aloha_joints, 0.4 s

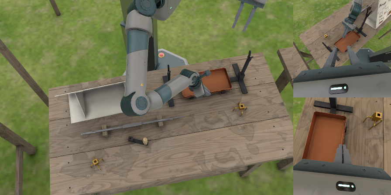R joints 59 64 -101 130 -150 47 -134, 463 -231 28, 38 33 -86, 65 -76 -1, 3. L joints 90 44 -84 129 -84 56 1, 471 19 327, 2 -63 -78, -99 -9 5, 42. Torso joints 785. Base. Camera 613 -997 1492, -27 35 -90, 86 51 -5
[1.564, 0.768, -1.469, 2.252, -1.474, 0.969, 0.017, 0.33, 1.023, 1.112, -1.763, 2.275, -2.620, 0.825, -2.338, 0.02, 0.785, 0.000, 0.000, 0.000]

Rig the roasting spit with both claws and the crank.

[1.564, 0.768, -1.469, 2.252, -1.474, 0.969, 0.016, 0.33, 1.020, 1.112, -1.763, 2.274, -2.622, 0.824, -2.337, 0.17, 0.785, 0.000, 0.000, 0.000]
